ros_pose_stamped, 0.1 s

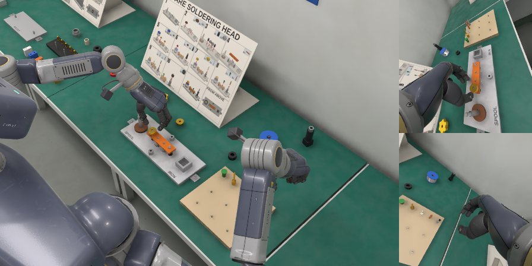R 478 -395 192, 0 0 -100, 97 -26 0, 30, tips 15 24 124, 24 69 125, 6 69 125, -10 40 66, -22 39 59. L 547 52 79, 0 0 -100, -21 98 0, 33, tips 15 -23 124, 23 -71 125, 6 -71 125, -10 -41 66, -21 -40 59. Base. Camera -175 -587 1097, 56 37 -74, 54 -84 0
right_pose: {position: {x: 0.4777, y: -0.3950, z: 0.1920}, orientation: {x: -0.793, y: -0.609, z: 0.001, w: 0.002}}
right_gripper: {position: 0.0299}
right_thumb: {thumb_x: 0.0151, thumb_y: 0.0243, thumb_z: 0.1241}
right_index: {index_x: 0.0241, index_y: 0.0692, index_z: 0.1255}
right_middle: {middle_x: 0.0059, middle_y: 0.0692, middle_z: 0.1253}
right_ring: {ring_x: -0.0098, ring_y: 0.0403, ring_z: 0.0659}
right_little: {little_x: -0.0217, little_y: 0.0390, little_z: 0.0594}
left_pose: {position: {x: 0.5468, y: 0.0525, z: 0.0790}, orientation: {x: -0.105, y: 0.994, z: 0.000, w: 0.001}}
left_gripper: {position: 0.0332}
left_thumb: {thumb_x: 0.0154, thumb_y: -0.0229, thumb_z: 0.1241}
left_index: {index_x: 0.0232, index_y: -0.0711, index_z: 0.1251}
left_middle: {middle_x: 0.0061, middle_y: -0.0712, middle_z: 0.1252}
left_ring: {ring_x: -0.0099, ring_y: -0.0410, ring_z: 0.0657}
left_little: {little_x: -0.0212, little_y: -0.0396, little_z: 0.0588}
base: {forward: 0.0000, left: 0.0000, turn_left: 0.000}

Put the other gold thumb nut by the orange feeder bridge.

right_pose: {position: {x: 0.4777, y: -0.3952, z: 0.1920}, orientation: {x: -0.793, y: -0.609, z: 0.001, w: 0.002}}
right_gripper: {position: 0.0303}
right_thumb: {thumb_x: 0.0144, thumb_y: 0.0243, thumb_z: 0.1241}
right_index: {index_x: 0.0244, index_y: 0.0698, index_z: 0.1254}
right_middle: {middle_x: 0.0059, middle_y: 0.0697, middle_z: 0.1252}
right_ring: {ring_x: -0.0099, ring_y: 0.0404, ring_z: 0.0657}
right_little: {little_x: -0.0215, little_y: 0.0390, little_z: 0.0594}
left_pose: {position: {x: 0.5672, y: 0.0477, z: 0.0793}, orientation: {x: -0.204, y: 0.979, z: 0.001, w: 0.001}}
left_gripper: {position: 0.0336}
left_thumb: {thumb_x: 0.0152, thumb_y: -0.0231, thumb_z: 0.1241}
left_index: {index_x: 0.0232, index_y: -0.0713, index_z: 0.1251}
left_middle: {middle_x: 0.0060, middle_y: -0.0720, middle_z: 0.1252}
left_ring: {ring_x: -0.0099, ring_y: -0.0402, ring_z: 0.0656}
left_little: {little_x: -0.0212, little_y: -0.0386, little_z: 0.0598}
base: {forward: 0.0001, left: -0.0001, turn_left: -0.001}
